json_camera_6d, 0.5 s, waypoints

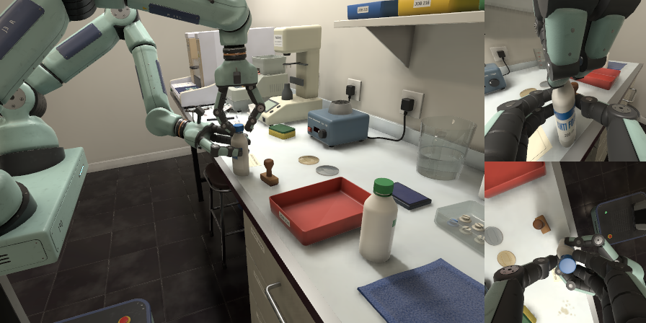R -7 -101 845, 6 91 41, -100 5 3, 26, tips 0 -25 176, 15 21 177, -15 25 179. L -7 -38 872, 90 33 -29, -41 39 -82, 26, tips 0 25 175, 15 -23 177, -15 -25 177. Camera 401, -6 -91 -41
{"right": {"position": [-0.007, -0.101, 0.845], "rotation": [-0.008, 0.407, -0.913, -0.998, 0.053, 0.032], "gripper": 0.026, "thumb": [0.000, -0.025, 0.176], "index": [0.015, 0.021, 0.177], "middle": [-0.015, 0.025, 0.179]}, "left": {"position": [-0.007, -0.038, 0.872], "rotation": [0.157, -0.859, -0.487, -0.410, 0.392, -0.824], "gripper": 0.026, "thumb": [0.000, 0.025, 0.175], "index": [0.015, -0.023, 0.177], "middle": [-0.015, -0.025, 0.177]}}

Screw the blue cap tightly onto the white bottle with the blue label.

{"right": {"position": [-0.008, -0.101, 0.847], "rotation": [0.010, 0.406, -0.914, -0.998, 0.060, 0.016], "gripper": 0.038, "thumb": [0.000, -0.031, 0.177], "index": [0.015, 0.030, 0.178], "middle": [-0.015, 0.030, 0.178]}, "left": {"position": [-0.007, -0.037, 0.871], "rotation": [0.157, -0.859, -0.488, -0.408, 0.393, -0.824], "gripper": 0.011, "thumb": [0.000, 0.009, 0.170], "index": [0.015, -0.010, 0.173], "middle": [-0.015, -0.008, 0.172]}}
